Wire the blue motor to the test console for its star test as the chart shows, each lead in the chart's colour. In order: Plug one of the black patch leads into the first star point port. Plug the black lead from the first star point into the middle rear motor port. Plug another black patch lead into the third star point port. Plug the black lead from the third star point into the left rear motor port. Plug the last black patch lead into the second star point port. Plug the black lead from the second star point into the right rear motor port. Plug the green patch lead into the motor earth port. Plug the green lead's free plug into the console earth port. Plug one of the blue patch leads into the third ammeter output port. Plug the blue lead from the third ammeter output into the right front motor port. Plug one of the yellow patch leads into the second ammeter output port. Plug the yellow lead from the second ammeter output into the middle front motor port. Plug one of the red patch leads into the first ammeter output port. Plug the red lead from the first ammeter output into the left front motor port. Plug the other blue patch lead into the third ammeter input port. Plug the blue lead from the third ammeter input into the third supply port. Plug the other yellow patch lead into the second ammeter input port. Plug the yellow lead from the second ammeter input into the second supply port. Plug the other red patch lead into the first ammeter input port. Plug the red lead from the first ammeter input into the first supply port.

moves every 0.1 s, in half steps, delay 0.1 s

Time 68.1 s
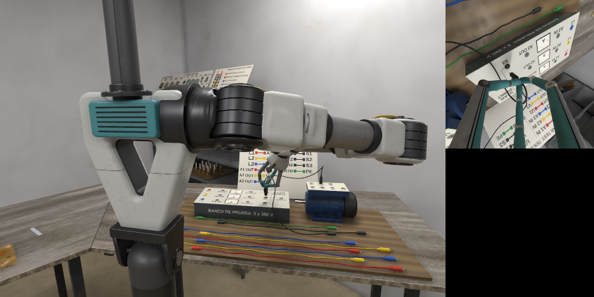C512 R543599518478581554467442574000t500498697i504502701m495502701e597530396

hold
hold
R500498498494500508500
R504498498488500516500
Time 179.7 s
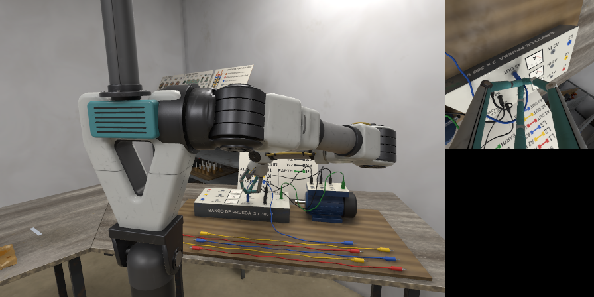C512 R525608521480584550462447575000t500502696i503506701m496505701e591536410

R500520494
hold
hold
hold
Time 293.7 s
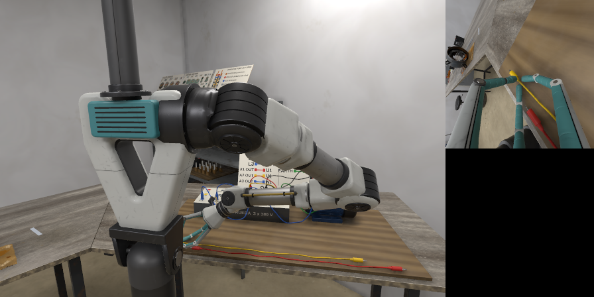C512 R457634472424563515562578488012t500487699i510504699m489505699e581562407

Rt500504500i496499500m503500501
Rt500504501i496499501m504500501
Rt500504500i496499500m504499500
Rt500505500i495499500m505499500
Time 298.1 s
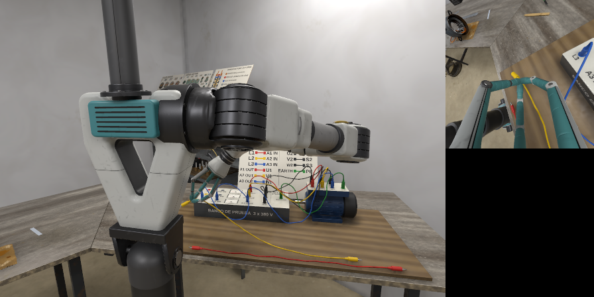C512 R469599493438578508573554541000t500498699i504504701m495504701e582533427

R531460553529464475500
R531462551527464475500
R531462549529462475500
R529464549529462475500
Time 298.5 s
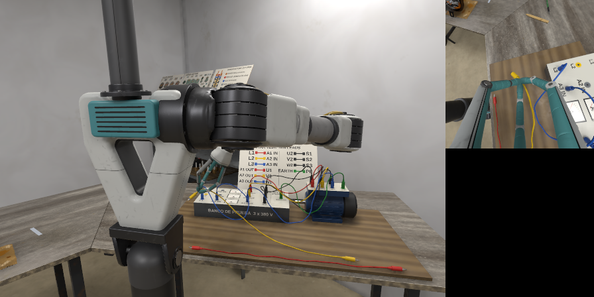C512 R476593501447584509569537562000t500498699i504504701m495504701e580528432

R529466547529462475500
R529466545529464475500
R529468541529464475500
R529470541530464477500e494466512
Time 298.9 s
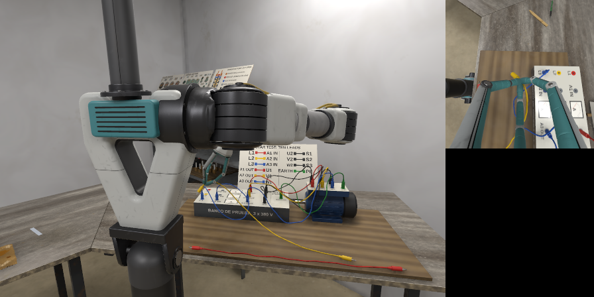C512 R481589509456589513558517580000t500498699i504504701m495504701e578523435

R529472539530462477500e496472508
R529474539529462475500e496472508
R527476537529462475500
R527478537529462475500
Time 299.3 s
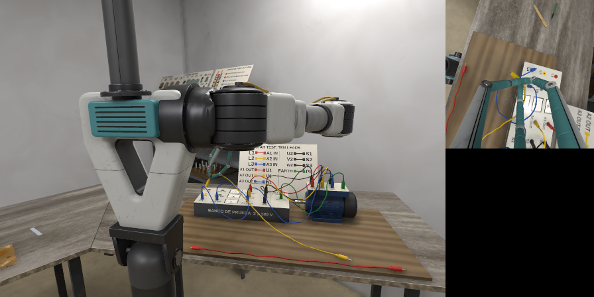C512 R487585516464591519541497591000t500498699i504504701m495504701e577518437

R527480537527464475500
R527482539529464475500
R527486539529464475500
R525490539530462477500
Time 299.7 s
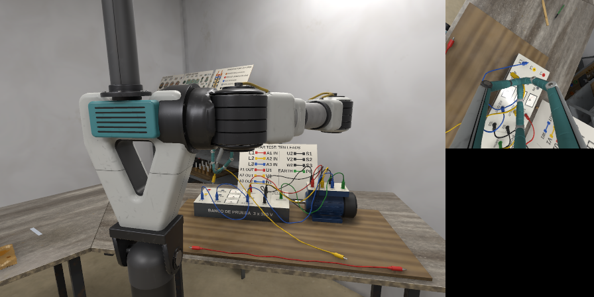C512 R492582523471592527521479595000t500498699i504504701m495504701e576516438

R523494542530462477500
R519500544530462477500
R513508548529464475500
R505520548529464475500
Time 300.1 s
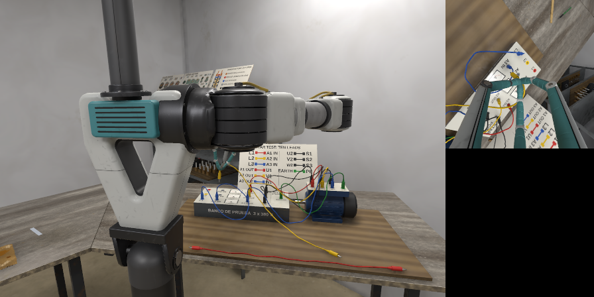C512 R496581531476590536497462593000t500498699i504504701m495504701e576517438

R497534546529464475500
R487546542530464477500e488522510
R481560534526466479500e486532510
R479566530524470481500e486538508
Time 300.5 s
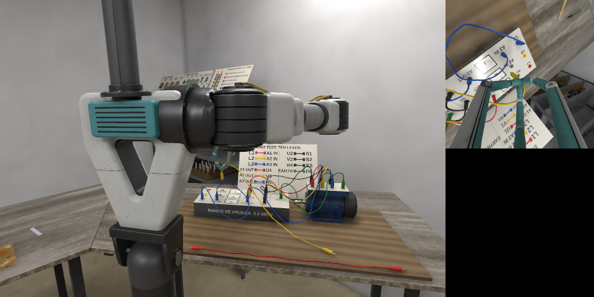C512 R496588540479586546472450582000t500498699i504504701m495504701e574520440

R483570524e484544508
R486564520e486540506
R490542512504496498500e490528504
R494522506e496512502
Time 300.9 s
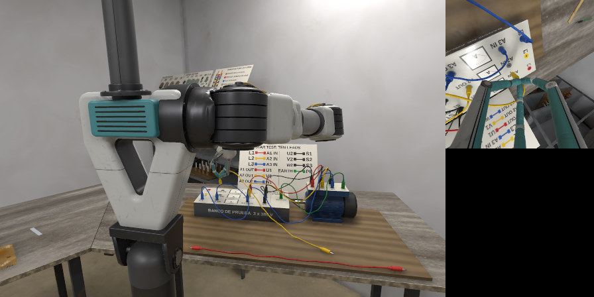C512 R494598544479584550462446575000t500498699i504504701m495504701e571526442

Re500504500
hold
hold
hold
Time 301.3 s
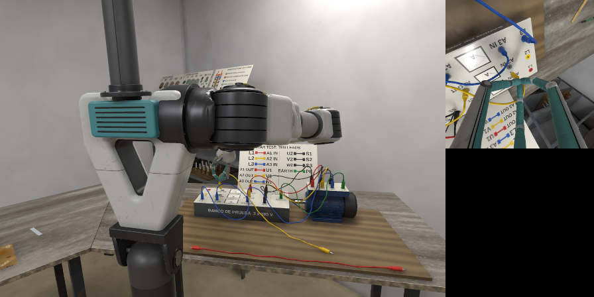C512 R494599544479584550462446575000t500498699i504504701m495504701e571526442

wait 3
R498496498
hold
hold
R504498498494500514500
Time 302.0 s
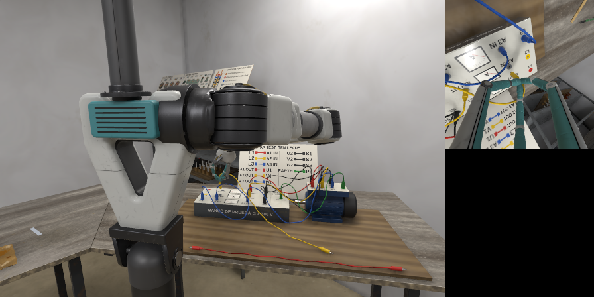C512 R494599544479584550462446575000t500498699i504504701m495504701e571526442

R508498498489500528500
R508498498489500528500
hold
hold
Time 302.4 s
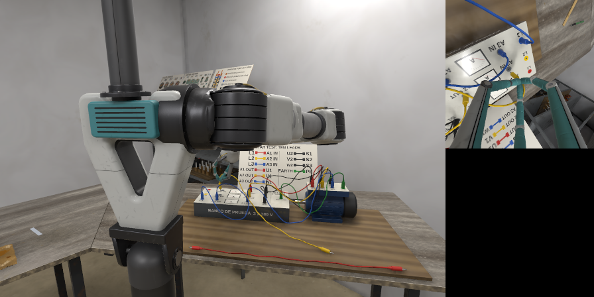C512 R495599544469583546469446578000t500498699i504504701m495504701e574527439

hold
hold
R498498498
hold
hold
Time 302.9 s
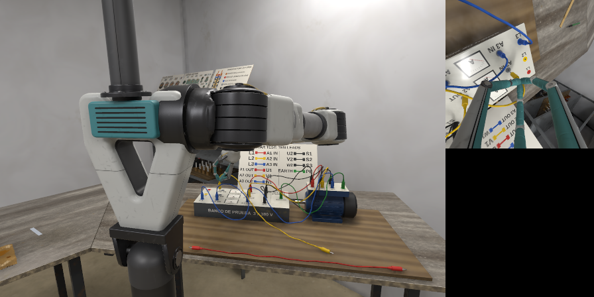C512 R494599543468583545469446578000t500498699i504504701m495504701e574527439

R498508496
R496518494
R496522496
R496520500
R496516504
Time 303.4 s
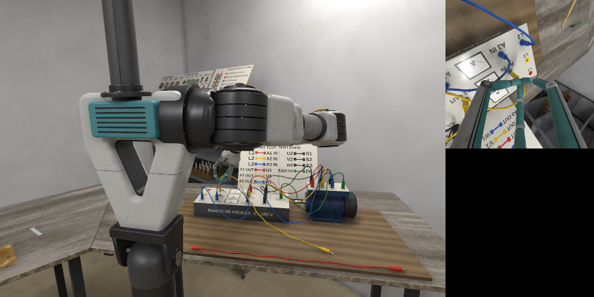C512 R494602543468583545469446578000t500498699i504504701m495504701e573528439

R496514506
R496514504
R496514502
hold
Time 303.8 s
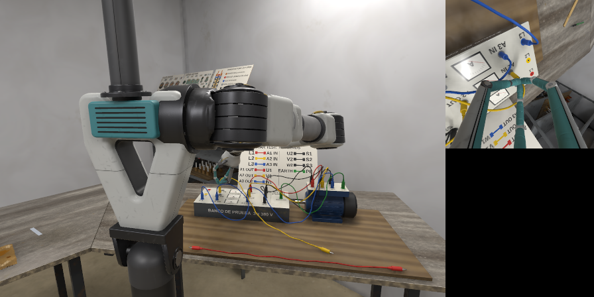C512 R494605544468583545469446578000t500498699i504504701m495504701e573530439

hold
R496504498500500500500
hold
hold
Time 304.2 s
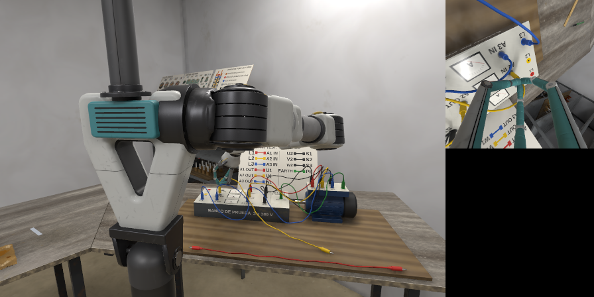C512 R494605544468583546470445578000t500499699i504504701m495504701e573530439

hold
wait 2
R500512492t500535481i455472469m545473469
R502522488t500539478i451470464m550470464
R502532488i450469463m550469463
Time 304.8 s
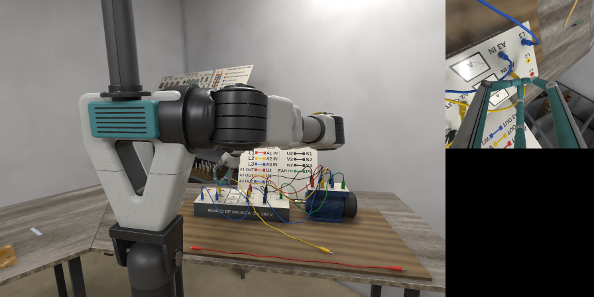C512 R494605544468583546470445578000t500500698i504505701m495505701e573531439

R502538488m550469463
R500536492
R500536492m550468463
Rt500533483i453469467m547470468
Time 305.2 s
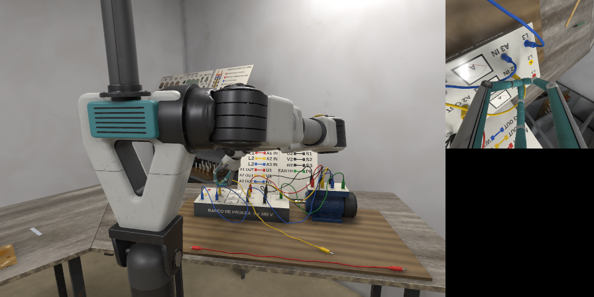C512 R494608543467582547470444577000t500503697i504507701m496507701e573533438

Rt500527486i459472472m541472473
Rt500522490i464475478m535475479
Rt500517493i470478483m529478484
Rt500512496i477482488m522482488
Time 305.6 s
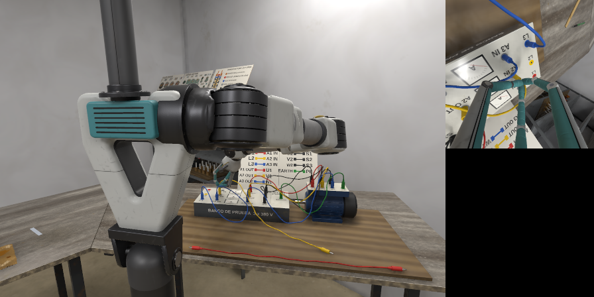C512 R494608543467582547470443577000t500503697i504508701m496508701e573533438

Rt500507498i484485492m515486492
R500528494t500504499i487487494m511488495
hold
hold
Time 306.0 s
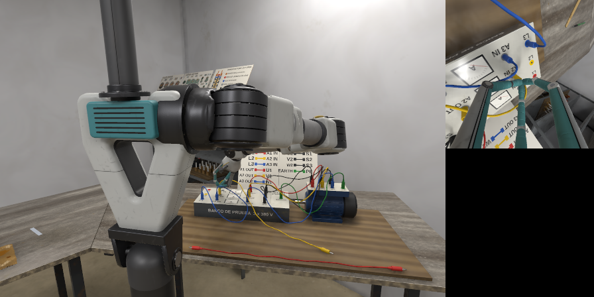C512 R494608543467582547470443577000t500501698i504509701m496508701e573533438

hold
hold
R502522494
R502520494
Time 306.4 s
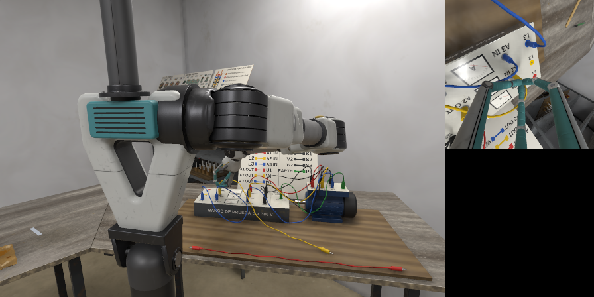C512 R494608543467582547470443577001t500501698i504509701m495508701e573533438

R502524494
R502530494
R500532492
hold
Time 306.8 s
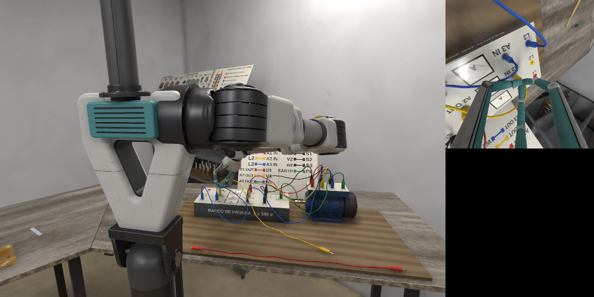C512 R495608543467582547470443577001t500501698i504510701m495508701e573533438

R502530492
R504528496
R502524498t500507497i488484494m515489493e498498502
R500520498t500508497i487483494m517489493
